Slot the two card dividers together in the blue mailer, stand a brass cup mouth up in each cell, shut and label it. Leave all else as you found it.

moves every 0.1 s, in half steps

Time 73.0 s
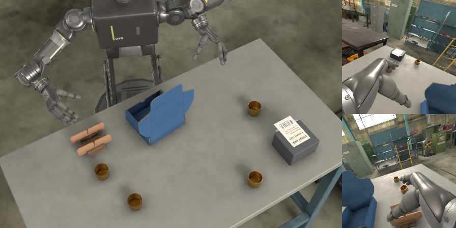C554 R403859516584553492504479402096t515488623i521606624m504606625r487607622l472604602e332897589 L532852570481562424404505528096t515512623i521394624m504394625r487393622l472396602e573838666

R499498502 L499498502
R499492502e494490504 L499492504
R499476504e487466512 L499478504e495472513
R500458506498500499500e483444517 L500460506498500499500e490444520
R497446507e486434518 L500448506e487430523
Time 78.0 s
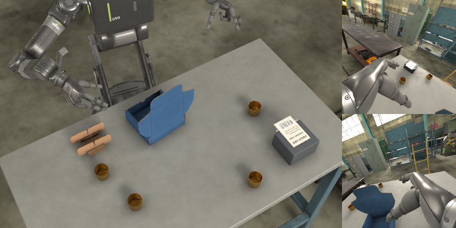C554 R431833509584553511525479405096t515488623i523606624m506606625r490540569l478538565e340861571 L545826590498562422400505507096t515512623i523394624m506394625r490460566l479461560e558799698

Rt500501500i500497501m500499500r500500497 Lt500499500i500503501m500501500
R505500504506500490500t500506501i500490501m500493500 L498498499497504501500t500494501i500510501m500507500
R514504508513498477500t500511501i500486501m500488500 L497494501497508503500t500488501i500514501m500512500
R518504509523498462500t500515501i501488500m500488500 L496492500494514504500t500486501i501512500m500512500
R516500504530496451500t500513500i501490500m500488500 L496490500492518505500t500488500i501510500m500512500
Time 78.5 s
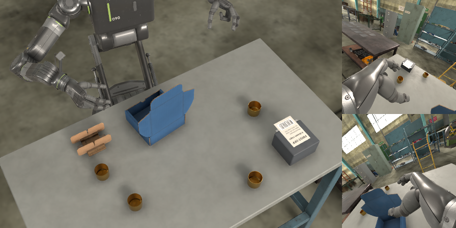C554 R434832510593533517523486404075t515502625i524590626m506593625r490540566l479539560e341865573 L544825590491560420401503514075t515498625i524410626m506407625r490460566l479461560e560804700

R508494495535496447500t500512500i500489500m500488500 L494492500491520507500t500489500i500511500m500512500
R503488486538496446500t500513500i500489500m500488500 L493492497491520507500t500487500i500511500m500512500
R495482481538496446500t500513500i500489500m500488500 L493494497492520505500t500488500i500511500m501512500
R486480475540494447500t500510500i500488500m500488500 L491494496492522505500t500489500i500512500m501512500
R479478471541494449500t500509500i500488500m500488500 L489494496491522507500t500491500i500513500m500512500
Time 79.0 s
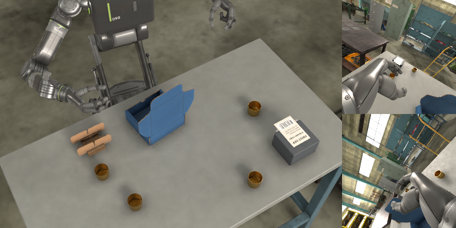C554 R433827506595480524526509404037t515520624i524571626m506573625r490540566l479539560e347877575 L541823589472552419405500533038t515481624i524429626m507427625r490460566l479461560e566824701

R475478469541494449500t500509500i500494500m500493500 L489496496491520507500t500491500i500506500m500511500
R472478468541494449500t500503500i500496500m500495500 L487498495491520507500t500491500i500505500m500505500
R469478469540494451500t500504500m500496500 L485500494491520507500t500496500m500503500
R465478467543492450500t500502499i500497499m500498499l500501499 L484500492491520507500t500500499
R465480469543492450500t500501500i500499500m500499500 L484500492491520507500t500496499i499503499m500504499r500500499l500500499
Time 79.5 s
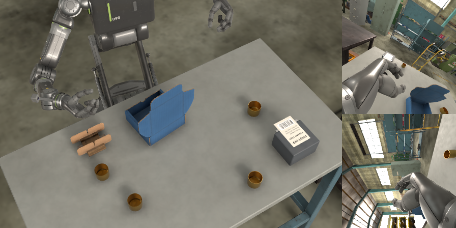C554 R425819497573433512541530414023t515527624i524564625m506566625r490540566l478539560e354884576 L537823588454543422413497549022t515473624i524436626m506435625r490460566l479461560e568844696

R463484469542492452500t500502500i500499500m500499500 L482502491491520507500t500498500i500500499m500501500
R462486470542492452500t500507498i499497499m500496499r500501499l501500499 L480502490491520507500i500499500
R462490470542492452500t500501500i500501500m501500500r500501500l501500500 L476502489491520507500
R461494472542494452500m500501500 L473502485491520507500r500500501
R463498475542494452500r500500501 L470502484490520509500
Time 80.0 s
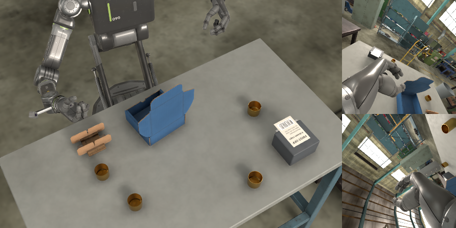C554 R413816488538409484562538431021t515529624i524565625m506565625r490541566l479540559e357888577 L531824584438533429424496565020t515471624i524435626m506436625r490460566l479461559e568854692

R464502476542492452500 L467502481490520509500
R466506476543492450500 L464502477492520510500
R467510479542492452500 L460500476493518508500
R470516482544494453500 L457498473493516508500
R472520485542494452500 L456498470492514510500
